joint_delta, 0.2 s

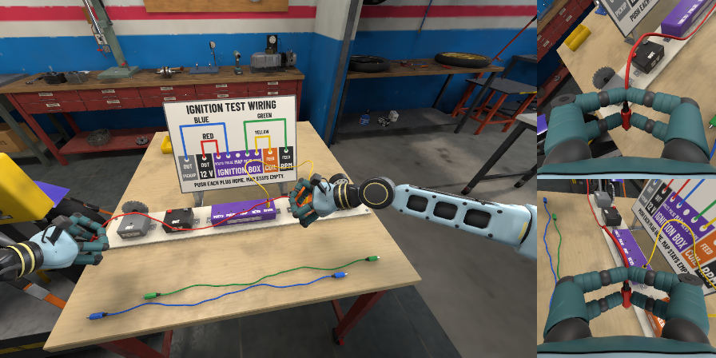R joints 77 71 -91 115 110 -24 39, 512 -130 172, 44 74 -51, 90 -37 24, 0, tips 19 -4 107, 19 7 108, -19 11 108, -19 -11 108. L joints 98 100 -114 120 -93 21 -128, 501 350 155, 75 -35 -57, -62 -67 -41, 0, tips 19 5 107, 19 -6 107, -19 -11 107, -19 11 107. Torso joints 724. Base. Camera 136 -12 593, 75 -11 -65, -15 -99 0

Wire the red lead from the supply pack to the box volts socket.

R450451517490546627483500t500507495i500488490m500487491r500513491 L496482482504514386546500t500493494i500511491m500513491r500488491 B500500500
